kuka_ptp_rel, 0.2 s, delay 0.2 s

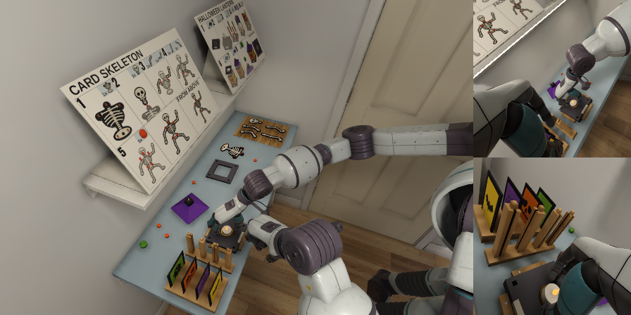R joints 76 -8 -89 70 48 -50 20, 590 428 44, 0 0 -100, 44 90 0, 45, tips 21 25 153, 30 90 155, 6 90 154. L joints -14 43 52 143 63 -91 11, 361 481 295, 0 0 -100, -100 0 0, 15, tips 22 -33 153, 23 -83 154, 9 -54 93. Torso joints 525. Base. Camera 161 769 958, 55 -48 -69, -63 -77 3

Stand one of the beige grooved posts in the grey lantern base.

R: PTP_REL {A1 0.01, A2 0.05, A3 0.00, A4 0.12, A5 -0.06, A6 -0.03, A7 0.08}
R: GRIP(44.7)
L: PTP_REL {A1 1.20, A2 2.82, A3 -3.67, A4 -4.39, A5 0.97, A6 3.42, A7 -6.31}
